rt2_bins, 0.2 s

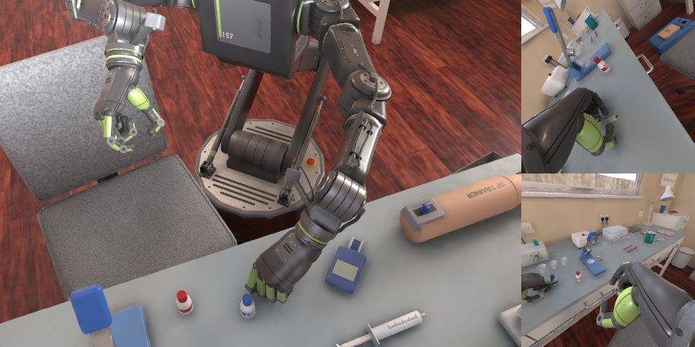R 635 70 184, 19 55 -81, 98 -17 11, 21, tips 17 22 106, 16 73 108, 6 44 74, -10 41 66, -22 40 59. L 708 351 -2, 13 3 -99, -82 56 -9, 8, tips 17 -30 107, 18 -64 108, 7 -43 74, -10 -40 66, -21 -39 60. Camera 1031 474 720, -59 -27 -76, -41 91 -1

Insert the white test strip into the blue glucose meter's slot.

0 128 128 128 128 128 128 198 128 128 128 128 128 128 128 128 128 128 128 128 128 128 128 128 128 126 128 129 129 233 128 128 128 128 128 128 128 128 128 128 128 128 128 128 128
